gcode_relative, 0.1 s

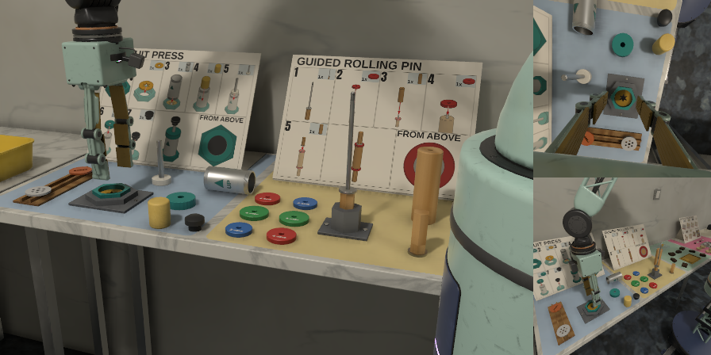R 792 -378 82, -2 0 -100, 0 100 0, 72. Base. Camera 157 519 419, 30 -89 -33, -95 -32 0

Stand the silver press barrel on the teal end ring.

G91 G1 X-17.7 Y-10.5 Z4.3 A0.2 B3.6 C0.0 S72.4
